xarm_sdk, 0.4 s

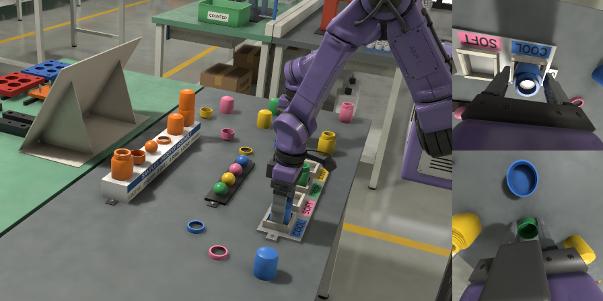R 465 -257 22, 0 0 -100, 100 1 0, 39. L 365 236 46, 0 0 -100, 2 100 0, 69. Base. Camera 176 1299 682, 27 -86 -42, -94 -34 9
right.set_servo_cartesian([465.0, -256.8, 22.5, 179.9, 0.2, 90.5])
right.set_gripper_position(355)
left.set_servo_cartesian([364.7, 235.9, 46.4, -180.0, -0.1, 178.7])
left.set_gripper_position(627)
base.move(0.0, 0.0, 0.0)

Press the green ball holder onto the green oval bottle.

right.set_servo_cartesian([460.5, -243.2, 58.1, 179.9, 0.2, 90.6])
right.set_gripper_position(244)
left.set_servo_cartesian([367.2, 234.9, 87.4, -180.0, -0.2, 178.7])
base.move(-0.2, 0.0, 0.0)
